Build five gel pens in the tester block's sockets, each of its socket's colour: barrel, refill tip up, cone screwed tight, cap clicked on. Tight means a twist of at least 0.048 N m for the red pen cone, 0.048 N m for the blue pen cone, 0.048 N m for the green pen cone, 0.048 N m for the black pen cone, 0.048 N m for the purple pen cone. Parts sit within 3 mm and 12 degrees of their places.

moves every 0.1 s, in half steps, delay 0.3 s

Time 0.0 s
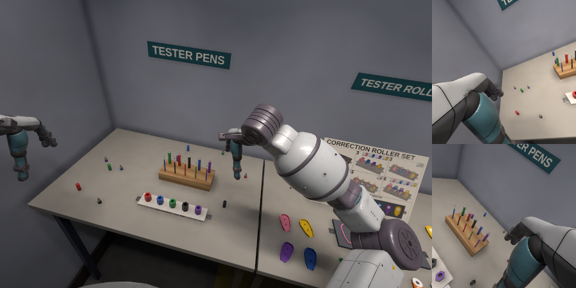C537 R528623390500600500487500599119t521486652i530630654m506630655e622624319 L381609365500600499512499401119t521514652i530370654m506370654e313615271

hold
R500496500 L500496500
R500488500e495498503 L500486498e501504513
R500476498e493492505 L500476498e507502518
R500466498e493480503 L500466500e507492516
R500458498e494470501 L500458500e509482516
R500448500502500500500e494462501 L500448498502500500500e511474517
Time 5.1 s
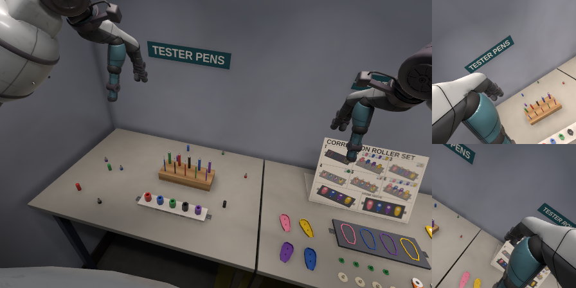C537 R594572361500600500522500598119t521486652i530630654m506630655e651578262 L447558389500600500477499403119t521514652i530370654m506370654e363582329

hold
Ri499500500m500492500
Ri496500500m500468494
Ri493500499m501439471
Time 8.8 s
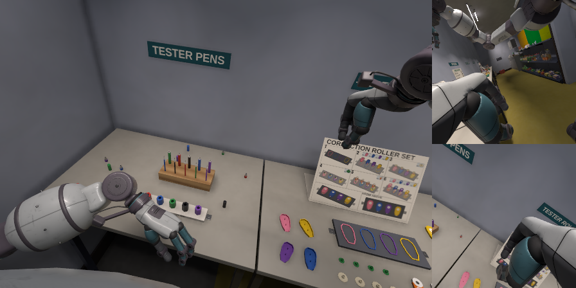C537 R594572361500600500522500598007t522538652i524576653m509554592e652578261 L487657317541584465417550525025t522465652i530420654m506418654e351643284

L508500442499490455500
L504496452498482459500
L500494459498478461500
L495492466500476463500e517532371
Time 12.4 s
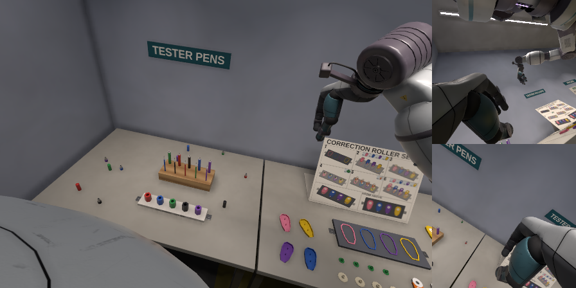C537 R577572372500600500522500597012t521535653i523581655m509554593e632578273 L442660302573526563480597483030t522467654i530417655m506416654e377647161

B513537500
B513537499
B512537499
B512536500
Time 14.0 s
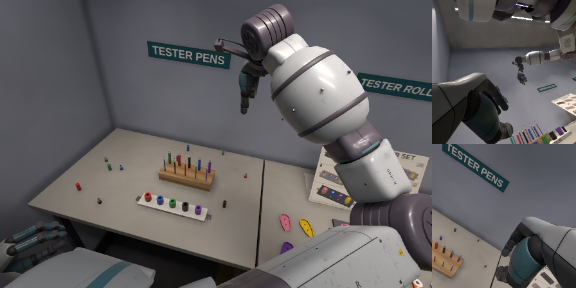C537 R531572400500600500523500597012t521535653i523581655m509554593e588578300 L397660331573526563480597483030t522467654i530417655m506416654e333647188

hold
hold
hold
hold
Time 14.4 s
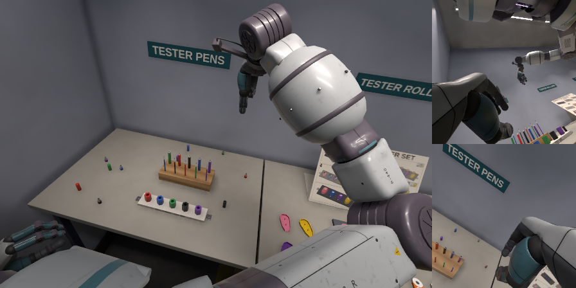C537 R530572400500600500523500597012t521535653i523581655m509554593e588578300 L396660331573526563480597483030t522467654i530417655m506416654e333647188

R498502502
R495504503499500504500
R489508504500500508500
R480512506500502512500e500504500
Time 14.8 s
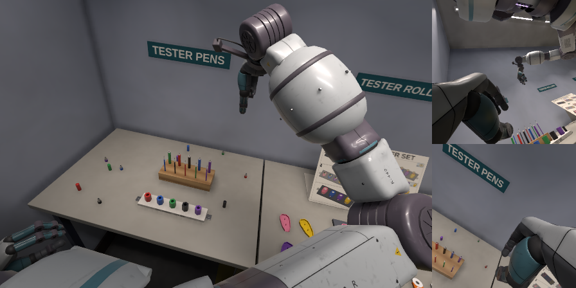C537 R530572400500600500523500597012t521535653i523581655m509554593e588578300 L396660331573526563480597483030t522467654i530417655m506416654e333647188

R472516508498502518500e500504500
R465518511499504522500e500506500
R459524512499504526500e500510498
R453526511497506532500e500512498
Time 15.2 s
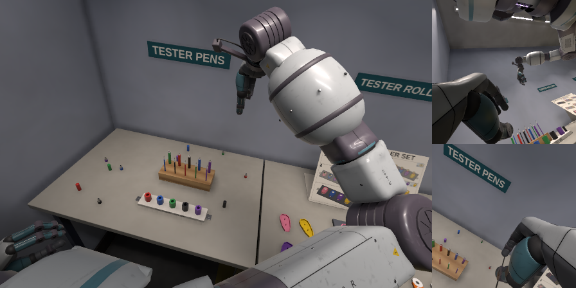C537 R527574401493600500523502597012t521535653i523581655m509554593e588579301 L396660331573526563480597483030t522467654i530417655m506416654e333647188

R447524511494508538500e500514500
R442526512493508542500e500518498
R436524513490510547500e498518502
R432524512487514552500e498520500
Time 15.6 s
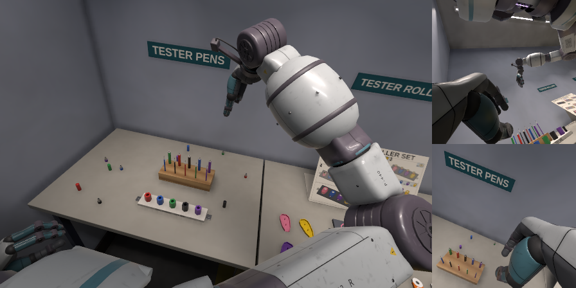C537 R516579404472596498526509596013t521535653i523581655m509554593e587582301 L396660331573526563480597483030t522467654i530417655m506416654e333647188

R432520512484518556500e498520500
R432514510480520559500e501522496
R432510512474522564500e498524498
R436508515470524567500e499526496
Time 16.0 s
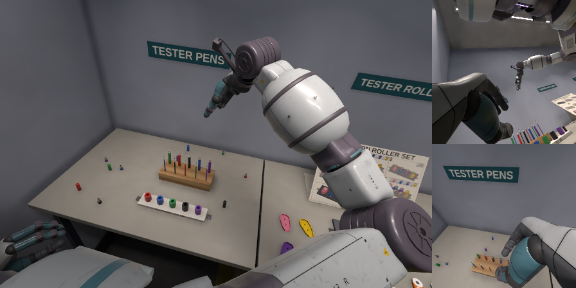C537 R500584406440579494528528592013t521535653i523581655m509554593e587586301 L396660331573526563480597483030t522467654i530417655m506416654e333647188

R443502519465528570500e499526496
R452502523459530571500e499530496
R462498527454532574500e499528494
R473498533447534577500e499528494
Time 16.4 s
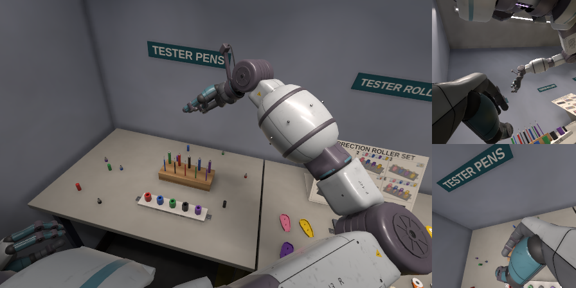C537 R484584409409541495522558578013t521535653i523581655m509554593e586591301 L396660331573526563480597483030t522467654i530417655m506416654e333647188

R486504540443536578500e497530493
R497508546439536579500e497532493
R510518551432536580500e497530493
R521530557428536581500e495532493
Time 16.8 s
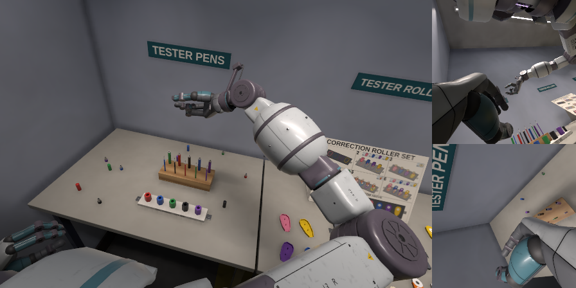C537 R476581417402488514496588548013t521535653i523581655m509554593e586597300 L396660331573526563480597483030t522467654i530417655m506416654e333647188

R524524560430536583500e492530498
R516512559437534585500e490526508
R509506557442532582500e487524516
R509510555443530578500e483520521
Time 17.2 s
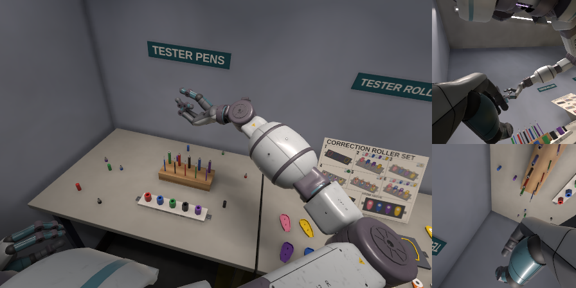C537 R480583431431453555448585508013t521535653i523581655m509554593e585603300 L396659331573526563480597483030t522467654i530417655m506416654e333647189

R514524552443530576500e483518521
R516550548440530573500
R516570540439530569500
R514584531437532567500
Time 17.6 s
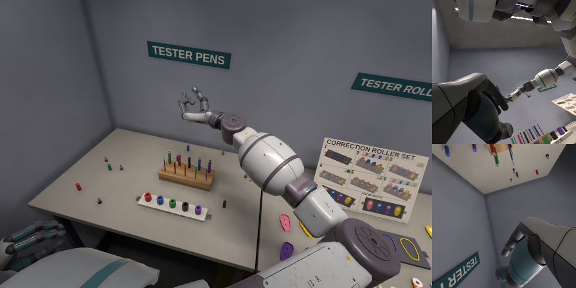C537 R485586445478457588408539496013t521535653i523581655m509554593e582608304 L396659331573526563480597483030t522467654i530417655m506416654e333647188

R508594522436532562500
R501584513439530559500
R497554505445528558500
R497522504452526555500e483508525
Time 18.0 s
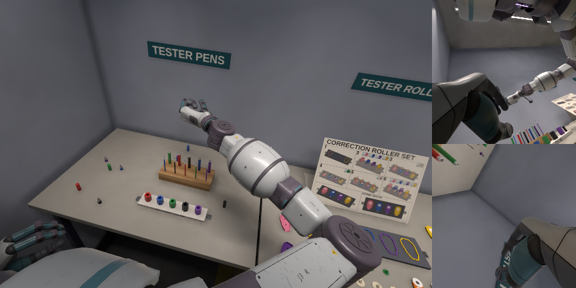C537 R490604454512502599401489513013t521535653i523581655m509554593e578612308 L396660331573526563480597483030t522467654i530417655m506416654e333647188

R492504500454524552500e483506525
R487502493457522550500e483504525
R482500488458520546500e483504523
R481506482458518542500
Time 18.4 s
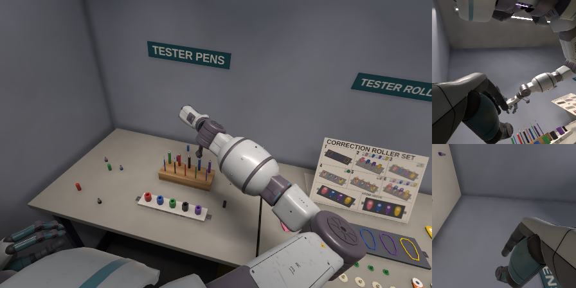C537 R490617455520548585419460542013t521535653i523581655m509554593e574614313 L396660331573526563480597483030t522467654i530417655m506416654e333647188

R495508476460518537500
R520518473459520528500
R545524469461522520500
R561528464462522517500
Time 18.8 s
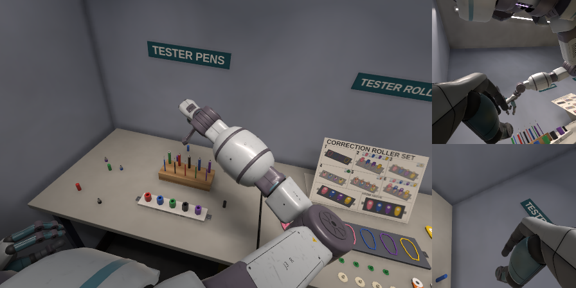C537 R486619450509578562442453567013t521535653i523581655m509554593e571614317 L396660331573526563480597483030t522467654i530417655m506416654e333647188

R563528462465520513500
R557524463469518512500
R546518465471516510500
R539514469474514507500
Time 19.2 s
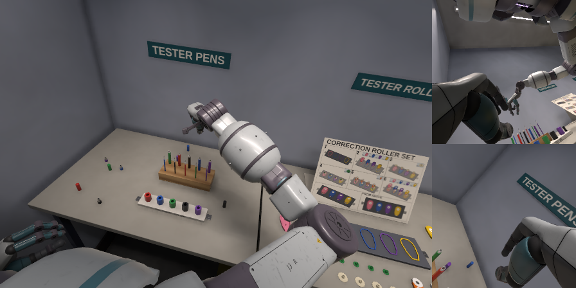C537 R496625442504593536461468586013t521535653i523581655m509554593e575611313 L396660331573526563480597483030t522467654i530417655m506416654e333647188

R530510474478512506500
R523508476485510505500
R518504481489506504500
R513504488492504500500
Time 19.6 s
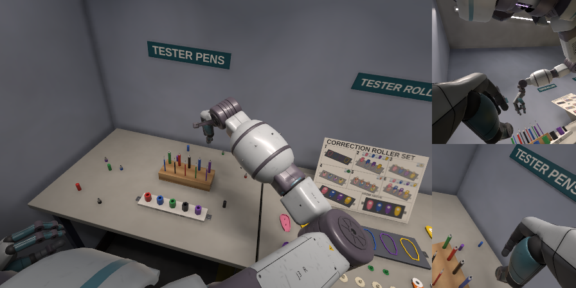C537 R505630434500599517473484595013t521535653i523581655m509554593e578609310 L396660331573526563480597483030t522467654i530417655m506416654e333647188

R505502495
R500500498498500500500
R500500500
hold
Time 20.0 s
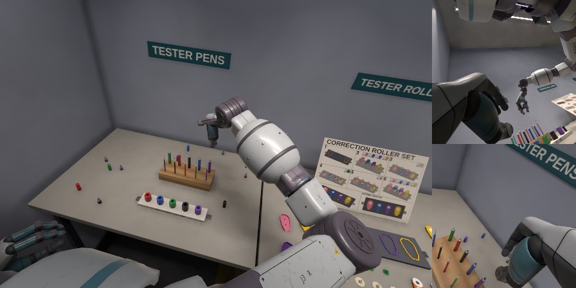C537 R509631430498600509478491597013t521535653i523581655m509554593e579608309 L396659331573526563480597483030t522467654i530417655m506416654e333647188

hold
R500482500
R500470502
R500488502
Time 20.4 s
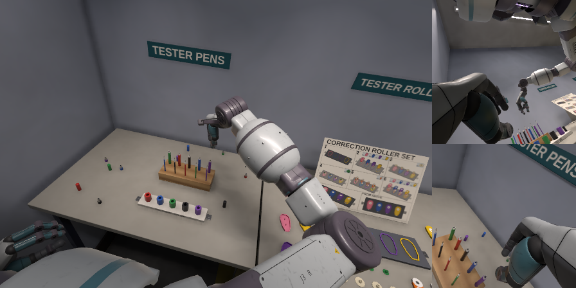C537 R509631430498600509478491597013t521535653i523581655m509554593e579608309 L396660331573526563480597483030t522467654i530417655m506416654e333647188

R500524500
R502562500
R504582503
R502578500
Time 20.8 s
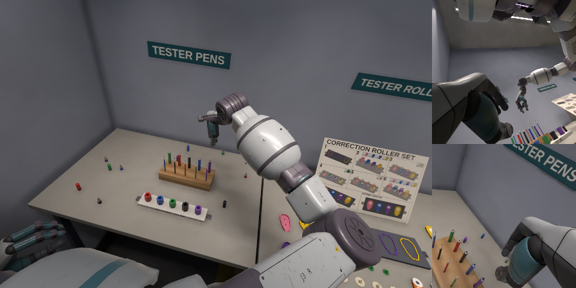C537 R509629430498600509478491597013t521535653i523581655m509554593e579608309 L396660331573526563480597483030t522467654i530417655m506416654e333647188

R500554500
R498526500500502500500
hold
hold
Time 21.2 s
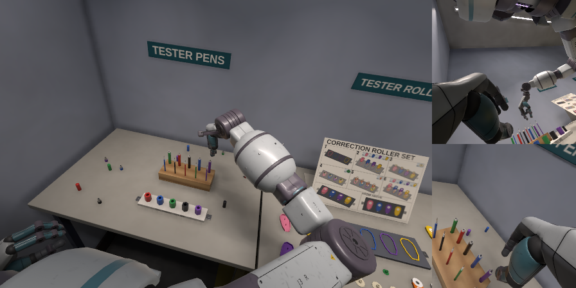C537 R509645430498600509478491597013t521535653i523581655m509554593e578615306 L396660331573526563480597483030t522467654i530417655m506416654e333647188

R500500500
R502504498
R502520498
R502538498
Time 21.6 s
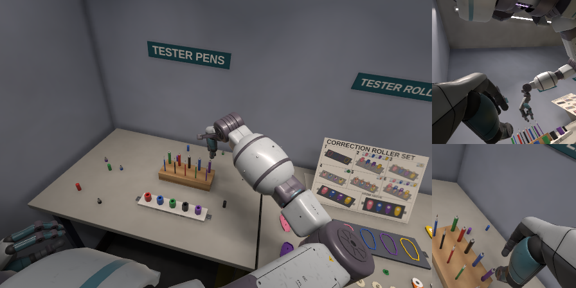C537 R509646430498600508479492597013t521535653i523581655m509554593e578615306 L396660331573526563480597483030t522467654i530417655m506416654e333647188

R500556498
R500564500
R500554500
R500536500
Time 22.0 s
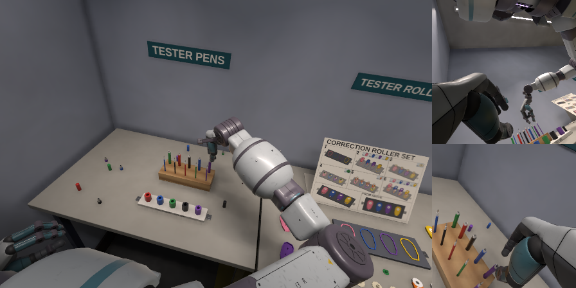C537 R509653430498600508479492597013t521535653i523581655m509554593e577618304 L396660331573526563480597483030t522467654i530417655m506416654e333647188

R500516500e503500496
hold
R500500500
hold
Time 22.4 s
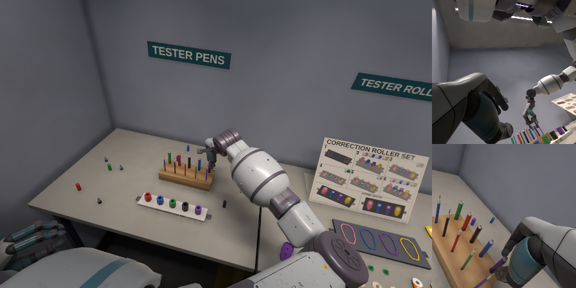C537 R509662430498600508479492597013t521535653i523581655m509554593e577622303 L396660331573526563480597483030t522467654i530417655m506416654e333647188

Rt500502500i500499500
Rt500505500i501496500
Rt500505500
Rt500505500i501496500
Rt500504500i500496500
Rt500504500i500496500
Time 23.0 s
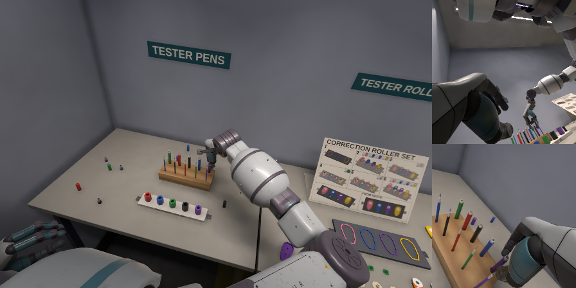C537 R509662430498600508479492597009t522538653i524579655m509554593e577621303 L396660331573526563480597483030t522467654i530417655m506416654e333647188

Rt500504500i500496500
Rt499504500i500496500
Rt499500500i500499500
Rt500503499i500497499m500500499
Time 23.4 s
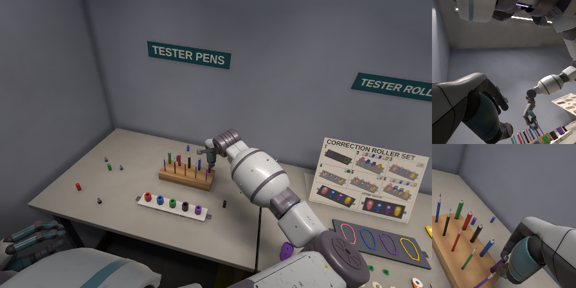C537 R509662430498600508479492597001t522543653i524574655m509554593e577621303 L396660331573526563480597483030t522467654i530417655m506416654e333647188

Rt501506498i501494498m500499496
Rt501507498
R500496500t501507498i501493498m500500496
R500478500m500500496
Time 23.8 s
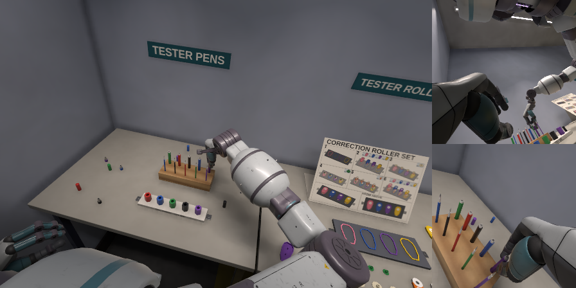C537 R509662430498600508479492597000t521544653i524573655m509554592e577621303 L396660331573526563480597483030t522467654i530417655m506416654e333647188

R500454500m500500496
R500424500m500500496
R500404498
R498392489m500500496e510452512
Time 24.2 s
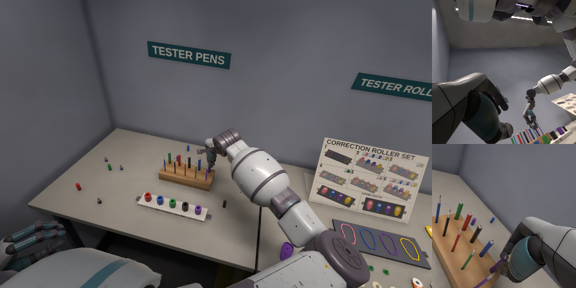C537 R509659430498600508479491597000t521545653i524572655m509554587e577620304 L396660331573526563480597483030t522467654i530417655m506416654e333647188

R496390479e513450507
R494398460m500500496e518456493
R488414438498498502500e523464480
R485438415m500501498e529472461
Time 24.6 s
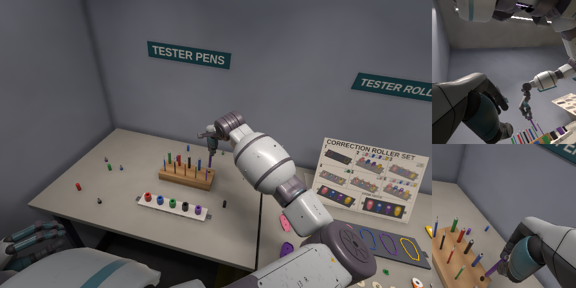C537 R509637428498600509479491597000t521545653i524572655m509554582e579610306 L396659331573526563480597483030t522467654i530417655m506416654e333647189

R482468398e532482443
R482496390500498500500e533490431
R480516390e530494425
R480534392e526498424
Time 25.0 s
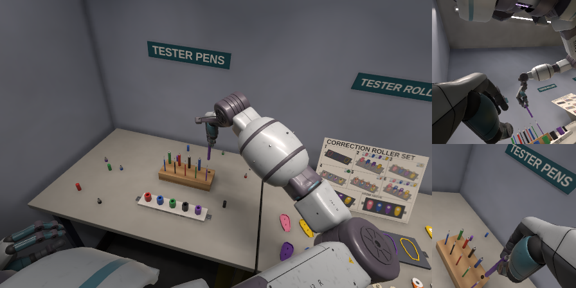C537 R506621413498600508478491597000t521545653i524572655m509555579e585604298 L396660331573526563480597483030t522467654i530417655m506416654e333647188

R482540398e524494423
R485558417
R489568443
R494566470
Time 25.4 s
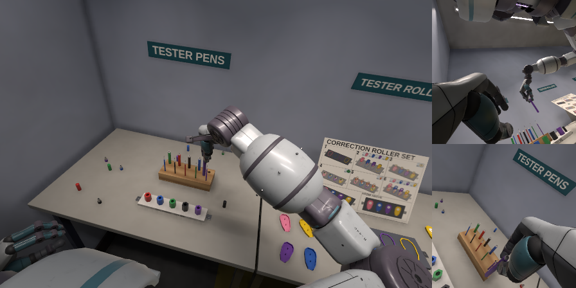C537 R502625389498600509478491597000t521545653i524572655m509555579e592603281 L396660331573526563480597483030t522467654i530417655m506416654e333647189

R498548491
R500526500
hold
hold
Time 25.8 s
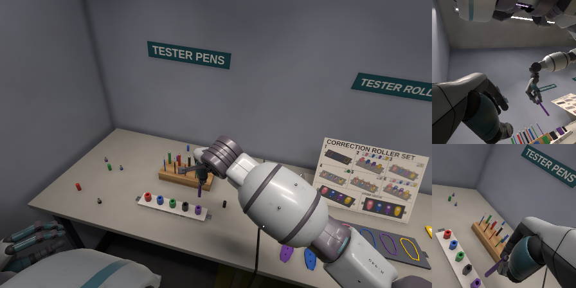C537 R500638378498600509477491597000t521545653i524572655m509555579e593606273 L396659331573526563480597483030t522467654i530417655m506416654e333647188

hold
R498520500500506500500
R496540497500512498500
R496552497
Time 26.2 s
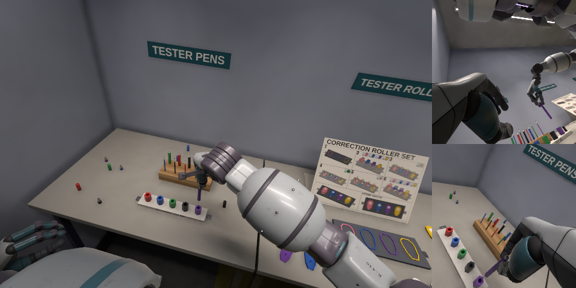C537 R500640379498600508477491597000t521545653i524572655m509555579e593606273 L396660331573526563480597483030t522467654i530417655m506416654e333647188

R498550500
R500538500
R500524498e499502496
R500512498e500496498
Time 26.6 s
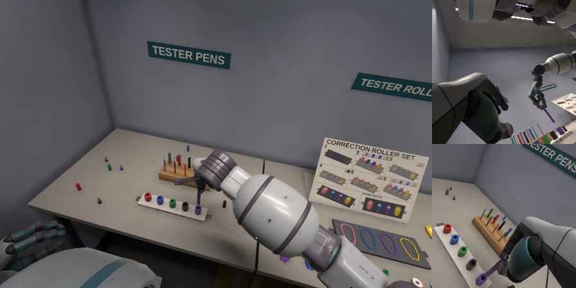C537 R500649378499600508483492598000t521545653i524572655m509555579e591611272 L396660331573526563480597483030t522467654i530417655m506416654e333647188

R500504500t502507498i501494498m500501500
hold
hold
R500516500
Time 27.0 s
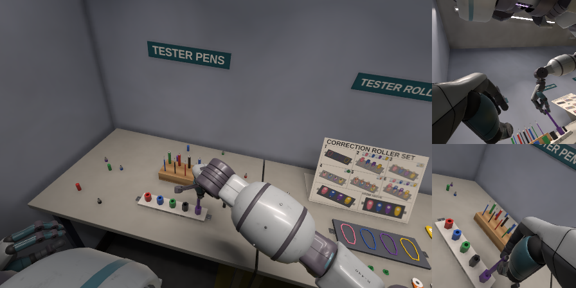C537 R500654378499600508483491598000t521545653i524572655m509555579e591611272 L396660331573526563480597483030t522467654i530417655m506416654e333647188

R500532500
R500534500
R500524500
hold
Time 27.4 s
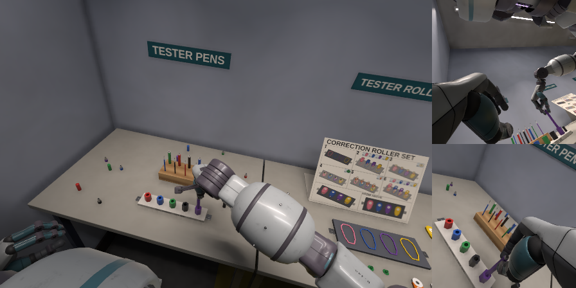C537 R500656378499600508483492598000t522545653i524572655m509556579e591613271 L396660331573526563480597483030t522467654i530417655m506416654e333647188

R498504500
hold
hold
Rt501505499i501495499
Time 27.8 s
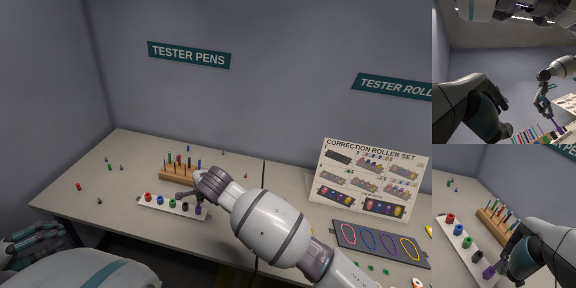C537 R500660378499600509483491598000t522545653i524572655m509556579e591614271 L396660331573526563480597483030t522467654i530417655m506416654e333647188

Rt500502500i500498500
Rt500499500i500501500
R500500500500502500500
Rt500499500
R500496500t500499500i500501500
R500476500t500497500i499503500
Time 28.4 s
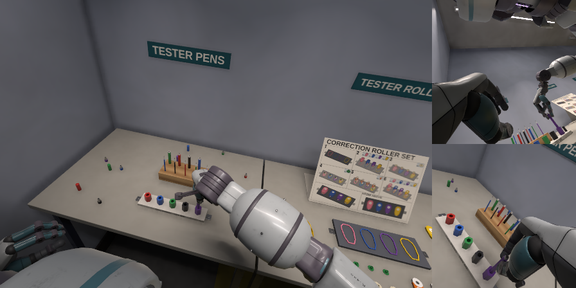C537 R500660378499600509483491598001t522543653i524574655m509556579e591614271 L396660331573526563480597483030t522467654i530417655m506416654e333647188

R501452504t500492500i499507500m500499503
R499424514500498500500m500499504
R498406530m500499509e499472543
R496410556498498502500m500500505e493478564
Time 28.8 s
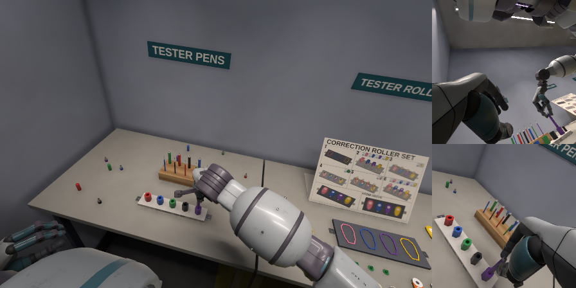C537 R500655379499600509483491598006t522540653i524577655m509556579e591612272 L396659331573526563480597483030t522467654i530417655m506416654e333647188

R497428581m500500503
R496454599500498500500m500500503
R496474609500496500500
R495488611500496500500m500500503
